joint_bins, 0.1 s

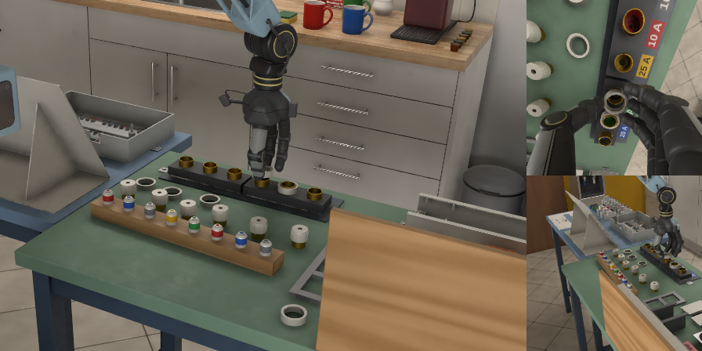R joints -4 73 -16 70 25 40 -35, 866 -68 78, 0 0 -100, 97 26 0, 39, tips 0 -29 176, 30 25 177, 0 32 179, -30 25 177. Torso joints 784. Camera -410 -792 742, 79 45 -43, 51 -86 5

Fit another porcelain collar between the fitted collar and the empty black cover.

128 129 128 127 128 128 128 40 128 128 128 128 128 128 128 128 128 128 128 128 128
